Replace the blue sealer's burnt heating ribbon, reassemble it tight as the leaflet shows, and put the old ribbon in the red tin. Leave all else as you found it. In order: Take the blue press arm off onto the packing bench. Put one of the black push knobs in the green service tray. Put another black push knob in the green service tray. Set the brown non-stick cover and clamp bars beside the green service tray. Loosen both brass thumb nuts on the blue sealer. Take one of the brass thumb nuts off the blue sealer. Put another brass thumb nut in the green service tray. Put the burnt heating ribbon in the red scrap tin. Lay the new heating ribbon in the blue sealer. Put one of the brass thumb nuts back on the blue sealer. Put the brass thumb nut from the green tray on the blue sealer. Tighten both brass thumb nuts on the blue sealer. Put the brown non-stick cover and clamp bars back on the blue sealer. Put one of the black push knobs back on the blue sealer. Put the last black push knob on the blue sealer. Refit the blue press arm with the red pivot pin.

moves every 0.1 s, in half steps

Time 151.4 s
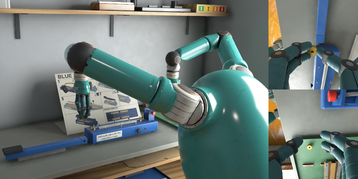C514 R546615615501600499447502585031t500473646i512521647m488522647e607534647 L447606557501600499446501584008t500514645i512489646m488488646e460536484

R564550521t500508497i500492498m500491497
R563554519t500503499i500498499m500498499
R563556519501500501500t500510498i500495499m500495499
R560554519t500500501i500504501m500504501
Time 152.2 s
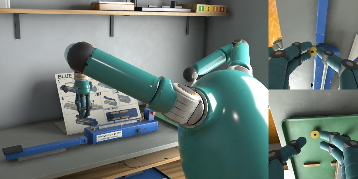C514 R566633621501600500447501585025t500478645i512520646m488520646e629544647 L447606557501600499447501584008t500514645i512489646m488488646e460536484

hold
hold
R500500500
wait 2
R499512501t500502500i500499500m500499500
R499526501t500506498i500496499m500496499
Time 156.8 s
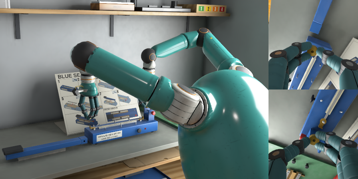C514 R513611612501600500411501546008t500486644i512512646m488510646e579532640 L452612571501600499419501558008t500514645i512489646m488488646e461537498

R454546493499486501500 L524542557500454500500
R479544497 L512542529501476501500
R496530498 L504530507
R501514499501500501500 L501512499500500500500
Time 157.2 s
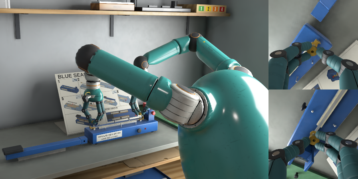C514 R507620611501600499409501540008t500486644i512512646m488510646e571537639 L455621579501600499408501539008t500514645i512489646m488488646e462540507

hold
L500500500
hold
hold
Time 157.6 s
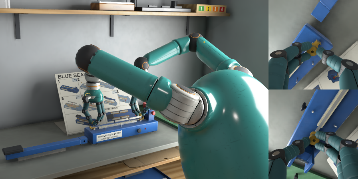C514 R507620611501600500409501540008t500486644i512512646m488510646e571537639 L455621578501600499408501539008t500514645i512489646m488488646e462540507

hold
R501504504500500506500 L498500504
R502506506501500510500 L497502505499500501500
R503506503 L498506504
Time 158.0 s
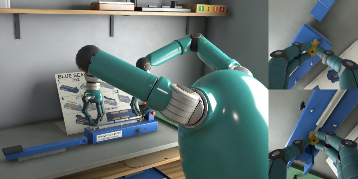C514 R507621612496600500409497540008t500486644i512512646m488510646e573537640 L455621579500600498408501539008t500514645i512489646m488488646e462541508

R500506500500500503500 L500506500
R499508499 L499508499
R500508500 L499508499
R500512500 L500510500
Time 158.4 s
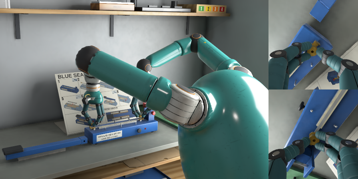C514 R507623612496600500409496540008t500486644i512512646m488510646e573538641 L455623579500600498408501539008t500514645i512489646m488488646e462542508

R500514500e496502496 L500512500
L500510500
hold
hold
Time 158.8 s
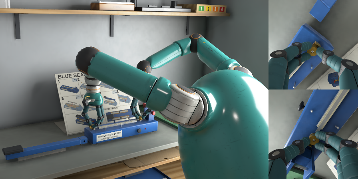C514 R507624612496600500409496540008t500486644i512512646m488510646e573538641 L455625579500600498408501539008t500514645i512489646m488488646e461542509

hold
R500502500500520500500i500485493 L500498500500522500500
R499502499500542500500 L500500500500544500500
R499500499500554500500 L500500500500554500500e499502499
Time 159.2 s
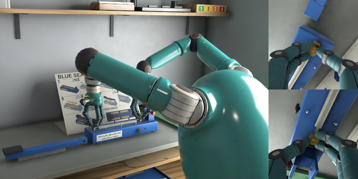C514 R507624612496600501419496558008t500486644i512512646m488510646e572538640 L455625579500600499418501558008t500514645i512489645m488489646e461543509

R499500499500560500500e494486490 L500500500500558500500
R499502499500556500500 L500500500500554500500
R499502499500546500500 L500500500500546500500
R500500500500528500500 L500500500500528500500
